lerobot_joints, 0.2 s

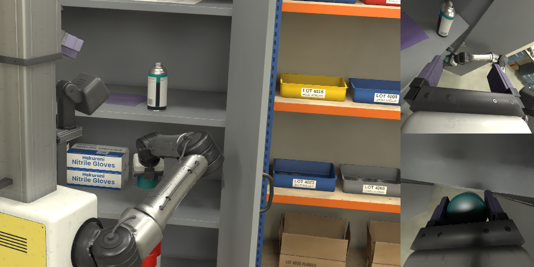R joints 118 11 -118 81 -75 45 31, 637 37 147, 43 33 -84, 60 -80 0, 65. L joints 113 38 -41 77 -77 87 24, 501 220 574, 52 -76 -39, -67 -65 36, 94. Torso joints 121. Base. Camera -1165 -1003 917, 87 41 -28, 44 -90 5
{"right_j1.pos": 117.8, "right_j2.pos": 11.1, "right_j3.pos": -117.9, "right_j4.pos": 81.3, "right_j5.pos": -74.9, "right_j6.pos": 45.3, "right_j7.pos": 30.7, "right_grip.pos": 70, "left_j1.pos": 113.3, "left_j2.pos": 38.1, "left_j3.pos": -41.2, "left_j4.pos": 77.3, "left_j5.pos": -76.7, "left_j6.pos": 86.9, "left_j7.pos": 23.9, "left_grip.pos": 100, "t1.pos": 121.1, "forward.pos": 0.0, "left.pos": 0.0, "turn_left.pos": 0.0}

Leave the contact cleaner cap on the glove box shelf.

{"right_j1.pos": 111.6, "right_j2.pos": 7.6, "right_j3.pos": -117.5, "right_j4.pos": 71.7, "right_j5.pos": -74.9, "right_j6.pos": 44.6, "right_j7.pos": 25.1, "right_grip.pos": 59, "left_j1.pos": 113.4, "left_j2.pos": 38.1, "left_j3.pos": -41.3, "left_j4.pos": 77.2, "left_j5.pos": -76.8, "left_j6.pos": 86.9, "left_j7.pos": 23.9, "left_grip.pos": 100, "t1.pos": 121.1, "forward.pos": -0.1, "left.pos": 0.1, "turn_left.pos": 0.0}
